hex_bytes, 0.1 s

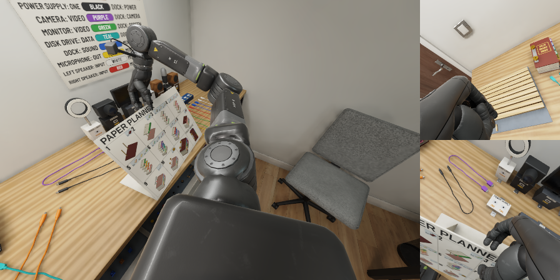R -233 301 473, 33 85 -41, -81 48 33, 31, tips 15 24 125, 24 70 125, 6 70 125, -10 40 66, -21 39 59. L -479 210 -230, 0 100 0, 98 0 -22, 0, tips 21 -44 80, 17 -48 125, 6 -44 75, -10 -40 66, -22 -39 60. Base. Head -77 44. Camera 560, 3 70 71, 100 -4 0

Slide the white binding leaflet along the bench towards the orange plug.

7FD7FE80A800800800ADC800800800800800800800800800800800800800800800800800800800800800FFF800800800800800800800800800800800800800800800800800800800800
